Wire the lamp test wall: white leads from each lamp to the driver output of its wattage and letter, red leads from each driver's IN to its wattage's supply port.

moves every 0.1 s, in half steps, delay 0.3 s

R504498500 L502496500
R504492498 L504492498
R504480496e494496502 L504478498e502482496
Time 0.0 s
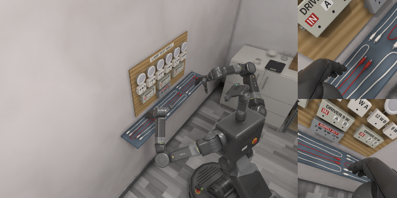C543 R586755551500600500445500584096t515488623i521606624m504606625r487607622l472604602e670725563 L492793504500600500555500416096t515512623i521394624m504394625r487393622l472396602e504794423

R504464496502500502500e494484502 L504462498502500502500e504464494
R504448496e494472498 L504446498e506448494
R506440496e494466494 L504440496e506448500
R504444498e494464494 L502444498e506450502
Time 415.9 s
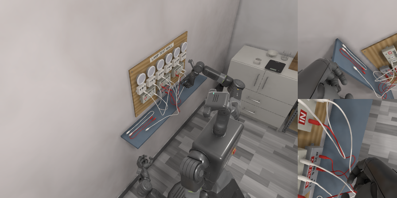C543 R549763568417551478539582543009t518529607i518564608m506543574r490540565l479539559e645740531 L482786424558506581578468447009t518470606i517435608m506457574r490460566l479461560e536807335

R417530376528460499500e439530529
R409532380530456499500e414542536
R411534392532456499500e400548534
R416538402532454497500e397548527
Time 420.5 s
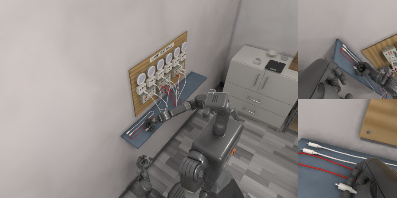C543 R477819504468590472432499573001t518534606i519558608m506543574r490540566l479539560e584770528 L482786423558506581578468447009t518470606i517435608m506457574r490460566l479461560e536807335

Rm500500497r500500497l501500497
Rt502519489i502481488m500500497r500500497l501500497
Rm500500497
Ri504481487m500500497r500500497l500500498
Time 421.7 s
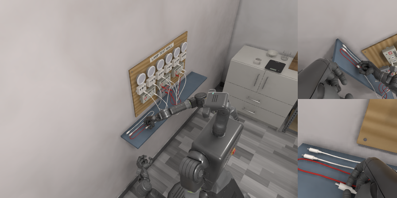C543 R478813504469591472432500574000t517536606i519556608m506544564r490541557l479540552e583766529 L482786424558506581578468447009t518470606i517435608m506457574r490460566l479461560e536807335

Rl500501500
hold
R502500502
hold
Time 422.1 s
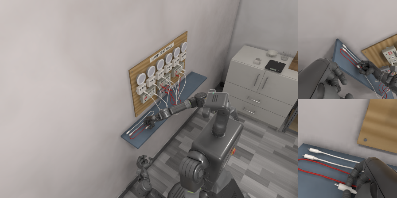C543 R478813504469591472432500574000t517536606i519556608m506545562r490542556l478541551e583766529 L482786424558506581578468447009t518470606i517435608m506457574r490460566l479461560e536807335

hold
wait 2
Re496476508
Re489454516
Re485438517
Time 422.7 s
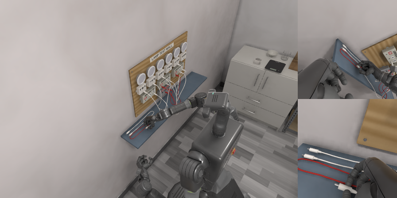C543 R478813504469591472432500573000t517536606i519556608m506546562r490543555l478542551e583766530 L482786424558506581578468447009t518470606i517435608m506457574r490460566l479461560e536807335

Re483438515
Re481436511
Re482436509
Re480436505
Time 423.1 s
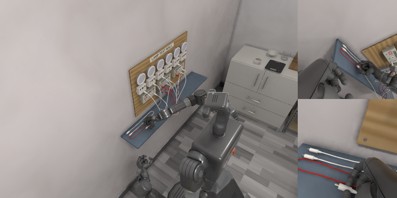C543 R478813504469591472432500573000t517536606i519556608m506546562r490543555l478542551e582759532 L482786424558506581578468447009t518470606i517435608m506457574r490460566l479461560e536808335

R506484494496504500500e484444503
R515460485490512498500e500458506
R527424473482522497500e512458509
R536392462474532497500t502510495i501490494m500500501e520454511
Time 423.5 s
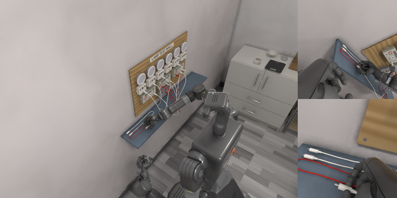C543 R478813504468591471432500573000t517536606i519556608m506546562r490543555l478542551e578747533 L482786424558506581578468447009t518470606i517435608m506457574r490460566l479461560e536807335

R540376460468540499500t502512493i502488492e518446509
R539382468464546496500t503514492i503486491e516452507
R535396480460548496500t502516490i503485490e516458505
R529408489458548496500t503518489i504483488e518462505
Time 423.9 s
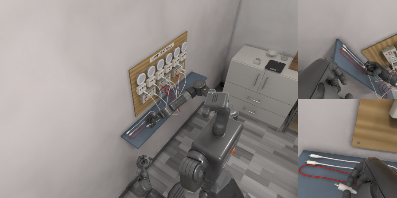C543 R482801500465588466442508581000t517536606i519556608m506546562r490543555l478542551e579739535 L482786424558506581578468447009t518470606i517435608m506457574r490460566l479461560e536807335

R524414497458548496500t502520488i504481487e514470503
R524416499460550496500e514470503
R524414501460550496500
R524410501458550496500i504481486
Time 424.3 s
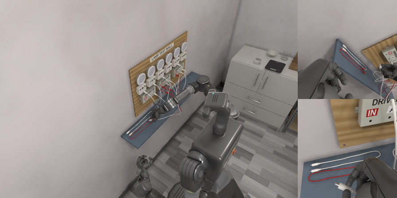C543 R488780494454578458470531590000t518536606i519556608m506546563r490543555l478542551e583730536 L482786423558506581578468447009t518470606i517435608m506457574r490460566l479461560e536807335

R524416503458550496500
R524416503458550496500
R520426501464542496500
R514446501474530497500e510474498
